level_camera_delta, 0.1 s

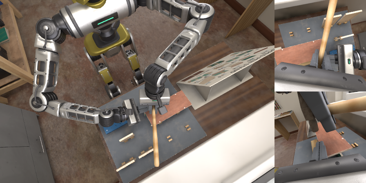R 19 668 162, 88 36 29, 31 -1 -95, 1. L 33 601 132, 0 94 -34, -100 -1 -2, 12. Base. Camera 806, -6 94 34, 100 6 0

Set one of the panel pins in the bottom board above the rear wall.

R500500500500500500512 L500499500500500500488 B500500500
